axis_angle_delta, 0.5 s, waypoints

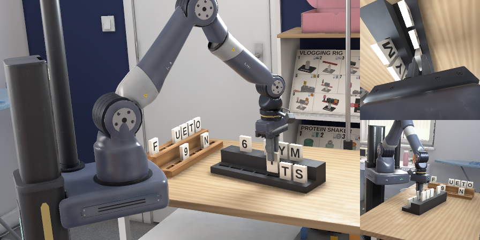R 544 32 888, 0 0 -100, -88 -47 0, 11. Base. Camera -296 -1511 1472, 32 91 -25, 93 -35 -7

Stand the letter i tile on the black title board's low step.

position: 0.0 0.1 -1.2; rotation: 0.90 0.43 0.01 0.5; gripper: 0.0
base: 0.0 0.0 0.0
